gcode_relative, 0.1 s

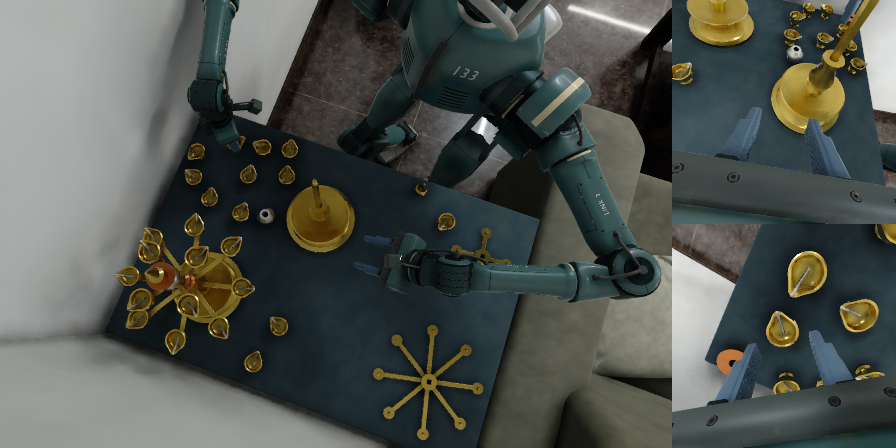R 496 -266 73, 0 -1 -100, 32 95 -1, 54. L 464 170 167, 33 -69 -64, -90 -43 -1, 49. Base. Camera 596 225 1120, -13 -15 -98, -74 68 0

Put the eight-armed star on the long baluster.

T2 G91 G1 X4.3 Y27.4 Z-4.7 A-0.2 B-0.2 C1.4 S48.6
